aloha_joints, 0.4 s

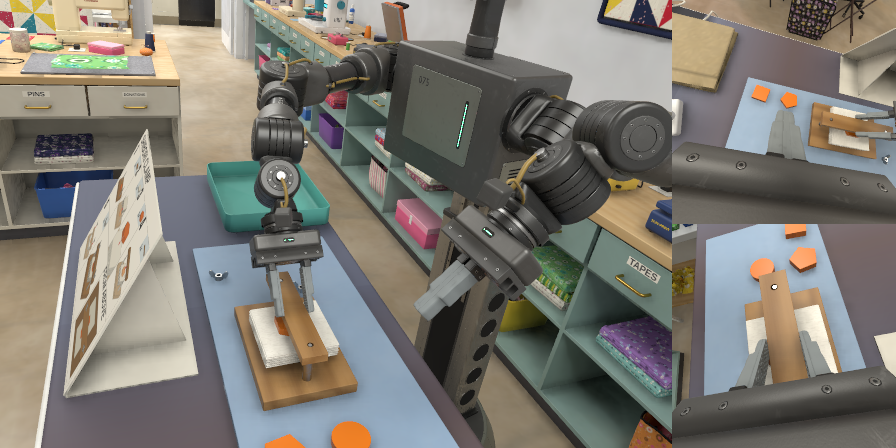R joints 89 -11 -98 59 -41 8 -95, 590 233 104, 13 65 -75, 98 -19 0, 39. L joints 132 78 -115 114 -61 -5 -64, 555 478 268, 70 -12 -71, -17 -98 0, 0. Torso joints 772. Base. Camera 929 819 628, -50 -73 -47, -85 52 10
[2.310, 1.362, -2.011, 1.987, -1.063, -0.094, -1.123, 0.00, 1.552, -0.195, -1.719, 1.027, -0.709, 0.146, -1.650, 0.35, 0.772, 0.000, 0.000, 0.000]

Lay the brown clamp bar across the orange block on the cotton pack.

[2.310, 1.362, -2.012, 1.986, -1.062, -0.094, -1.124, 0.00, 1.534, -0.198, -1.729, 1.018, -0.696, 0.141, -1.661, 0.01, 0.772, 0.000, 0.000, 0.000]
